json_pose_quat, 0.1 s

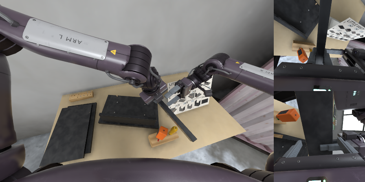R 390 -161 1122, -45 79 -42, -21 36 91, 110. L 399 -109 1116, 21 -38 -90, 45 -78 43, 18. Base. Head 0 50. Camera 133 -3 1502, 64 0 -77, 0 -100 0
{"right": {"position": [0.390, -0.161, 1.122], "rotation": [0.139, 0.216, -0.814, -0.521], "gripper": 0.110}, "left": {"position": [0.399, -0.109, 1.116], "rotation": [0.214, 0.942, 0.252, 0.054], "gripper": 0.018}, "base": [0.000, 0.000, 0.000], "head": [-0.001, 0.871]}

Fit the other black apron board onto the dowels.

{"right": {"position": [0.403, -0.183, 1.134], "rotation": [0.140, 0.217, -0.814, -0.520]}, "left": {"position": [0.399, -0.109, 1.117], "rotation": [0.215, 0.942, 0.252, 0.053], "gripper": 0.001}}
